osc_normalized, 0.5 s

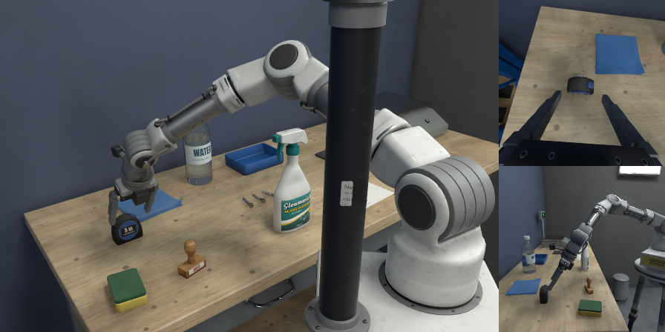R 325 622 89, 36 37 -86, 72 -70 0, 80. Camera -586 169 654, 90 15 -42, 16 -99 -3

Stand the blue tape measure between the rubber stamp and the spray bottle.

[0.107, 0.135, -0.290, 0.000, 0.000, 0.000, -0.99]
